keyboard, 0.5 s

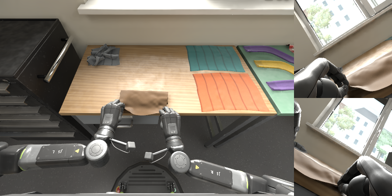R 66 536 282, -15 60 79, 0 -80 60, 0, tips 12 44 124, 18 51 126, 3 51 126, -13 47 122, -28 49 109. L -113 517 292, 14 73 67, 0 67 -74, 0, tips 15 -45 122, 21 -55 125, 5 -55 124, -13 -52 122, -27 -53 109. Base. Head 0 52. Camera 1337, 0 83 56, 100 0 0

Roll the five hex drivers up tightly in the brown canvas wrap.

R> r7 w2 k4
